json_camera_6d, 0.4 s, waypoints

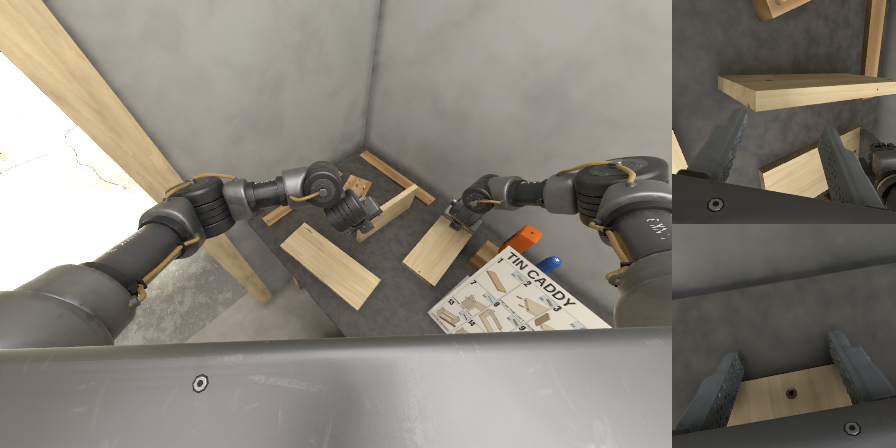R 437 -6 876, 35 14 93, 73 58 -36, 70. L 91 -12 719, 34 7 94, 78 -58 -24, 59. Base. Camera 763, 0 -53 -85
{"right": {"position": [0.437, -0.006, 0.876], "rotation": [0.589, -0.802, -0.099, 0.730, 0.580, -0.361], "gripper": 0.070}, "left": {"position": [0.091, -0.012, 0.719], "rotation": [-0.524, -0.812, 0.255, 0.780, -0.578, -0.238], "gripper": 0.059}, "base": [0.000, 0.000, 0.000]}

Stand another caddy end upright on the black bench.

{"right": {"position": [0.410, 0.030, 0.856], "rotation": [0.634, -0.766, -0.112, 0.682, 0.621, -0.387], "gripper": 0.070}, "left": {"position": [0.091, -0.012, 0.719], "rotation": [-0.524, -0.812, 0.255, 0.780, -0.578, -0.239], "gripper": 0.059}, "base": [0.000, 0.000, 0.000]}
